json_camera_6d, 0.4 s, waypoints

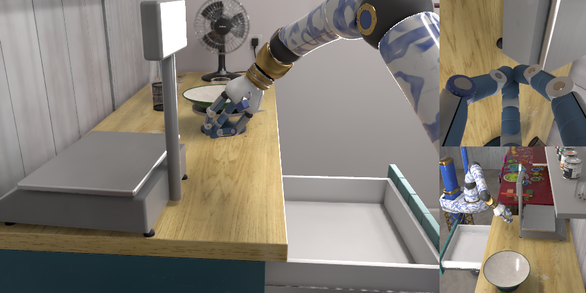R -16 -36 986, -62 69 37, -62 -72 32, 0, tips 0 -6 147, 7 4 148, -5 0 147. Camera 438, -2 -94 -34
{"arm": {"position": [-0.016, -0.036, 0.986], "rotation": [-0.485, 0.029, -0.874, -0.616, -0.720, 0.318], "gripper": 0.000, "thumb": [0.000, -0.006, 0.147], "index": [0.007, 0.004, 0.148], "middle": [-0.005, 0.000, 0.147]}}

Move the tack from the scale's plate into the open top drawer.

{"arm": {"position": [0.000, -0.038, 0.980], "rotation": [-0.297, 0.259, -0.919, -0.795, -0.600, 0.087], "gripper": 0.000, "thumb": [0.000, -0.003, 0.145], "index": [-0.001, -0.001, 0.144], "middle": [0.001, -0.001, 0.144]}}
